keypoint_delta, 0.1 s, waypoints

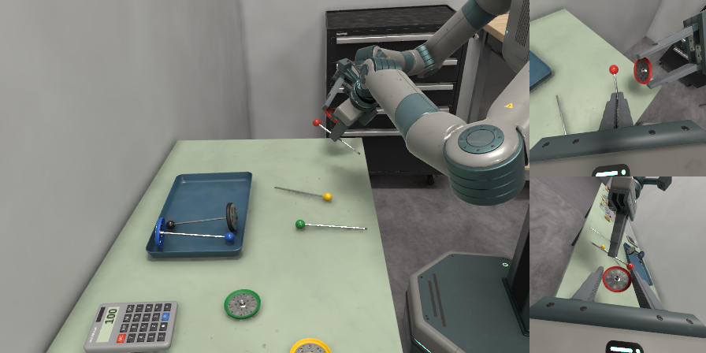R 171 484 1114, -49 34 -80, -78 -58 24, 66. L 153 502 1017, -27 78 56, 72 -22 66, 4. Camera 609, -4 52 85, 100 7 0

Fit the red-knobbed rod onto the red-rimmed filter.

R500500501492494502507506497 L519496489523431561521425583
